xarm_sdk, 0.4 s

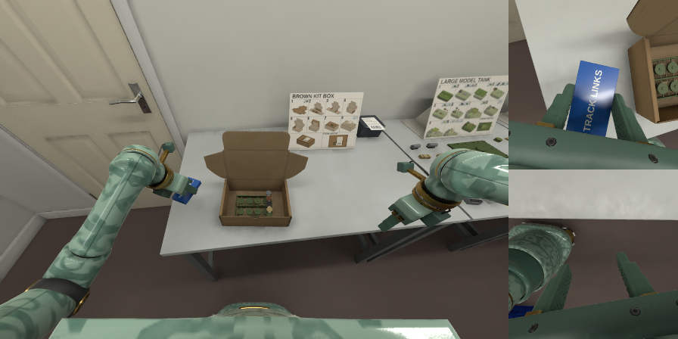R 330 -377 961, 0 0 -100, 34 -94 0, 60. L 456 224 940, 37 -14 -92, -36 -93 -1, 49. Base. Head 0 49. Camera 135 0 1399, 66 0 -75, 0 -100 0
right.set_servo_cartesian([330.2, -377.2, 961.1, -179.8, 0.1, 20.1])
right.set_gripper_position(465)
left.set_servo_cartesian([456.4, 224.1, 940.3, -179.6, -23.5, -21.3])
left.set_gripper_position(377)
base.move(0.0, 0.0, 0.0)
head.move(0.1, 48.7)

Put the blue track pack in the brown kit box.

right.set_servo_cartesian([330.3, -377.3, 961.0, -179.7, 0.1, 20.1])
left.set_servo_cartesian([456.1, 107.5, 939.3, -179.4, -23.4, -10.6])
left.set_gripper_position(341)
base.move(-0.1, 0.1, 0.0)
